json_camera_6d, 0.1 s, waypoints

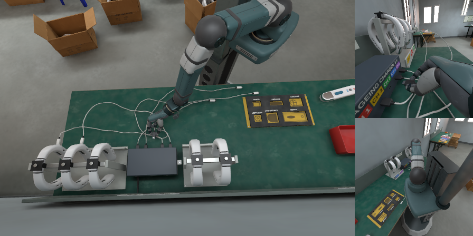R -122 79 950, -12 90 42, -99 -15 3, 5, tips 16 33 124, 16 60 126, 7 45 63. Base. Camera 989, -3 -33 -94
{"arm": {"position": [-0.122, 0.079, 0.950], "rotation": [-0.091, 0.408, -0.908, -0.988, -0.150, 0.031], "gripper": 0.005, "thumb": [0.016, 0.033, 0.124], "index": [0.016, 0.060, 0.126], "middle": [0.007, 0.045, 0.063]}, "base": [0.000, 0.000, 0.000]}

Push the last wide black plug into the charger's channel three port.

{"arm": {"position": [-0.124, 0.100, 0.962], "rotation": [-0.111, 0.376, -0.920, -0.987, -0.147, 0.059], "gripper": 0.000, "thumb": [0.018, 0.054, 0.117], "index": [0.019, 0.041, 0.119], "middle": [0.007, 0.045, 0.063]}, "base": [0.000, 0.000, 0.001]}
